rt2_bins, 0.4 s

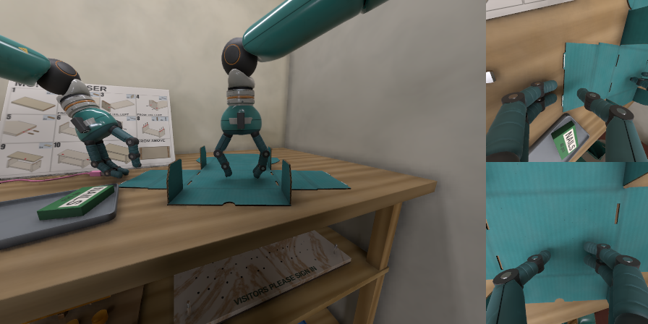R 564 -20 28, 5 -3 -100, -5 -100 2, 50, tips 0 -34 146, 12 33 147, -12 34 147. L 593 266 33, -1 -50 -87, -5 -86 50, 30, tips 0 24 145, 12 -23 146, -12 -23 147. Base. Head -3 13. Camera 188 -4 136, 97 -5 -23, -5 -100 0

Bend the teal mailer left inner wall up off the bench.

0 127 129 114 126 128 128 154 128 128 128 128 128 128 128 128 128 127 127 119 128 128 127 194 128 128 128 128 128 128 128 128 128 128 128 128 128 128
